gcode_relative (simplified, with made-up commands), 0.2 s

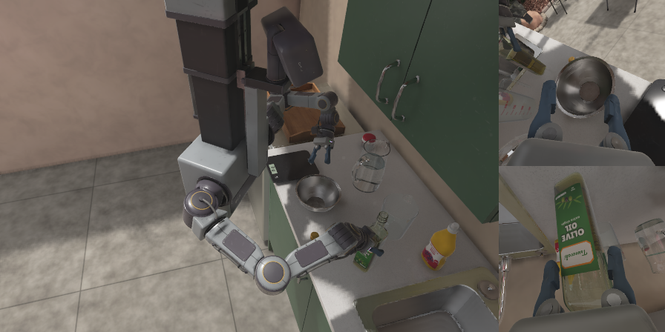R 492 29 155, 39 57 -72, -83 56 -1, 72. L 229 297 178, 11 -81 -57, -79 28 -55, 72. Base. Camera 439 -660 1101, -34 62 -71, 89 46 -3

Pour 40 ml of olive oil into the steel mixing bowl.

T1 G91 G1 X-0.1 Y-0.3 Z-1.3 A1.3 B-0.8 C0.0 S72.0
